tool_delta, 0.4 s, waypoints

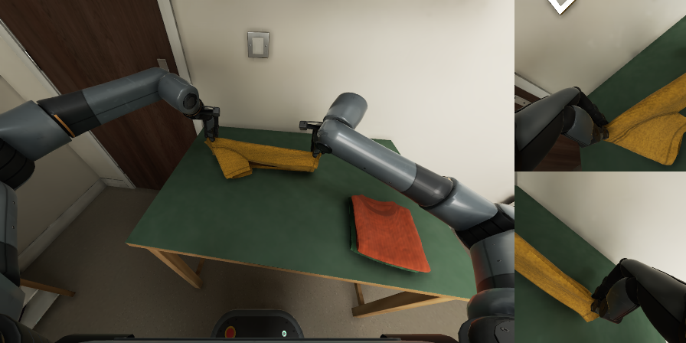R 204 384 475, 1 100 0, 16 0 99, 0, tips 17 32 123, 23 47 124, 6 46 124, -13 48 121. L -164 370 546, -1 100 0, -16 0 -99, 0, tips 16 -36 124, 24 -50 125, 6 -52 125, -13 -47 121. Base. Head 0 46. Camera 525, 0 72 70, 100 0 0

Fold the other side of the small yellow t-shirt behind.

R500520489500500500500t503528489i499486494m500492496r500500500 L500476489500500500500t505467485i499518492m500509495r500500500 B500500500 E499500
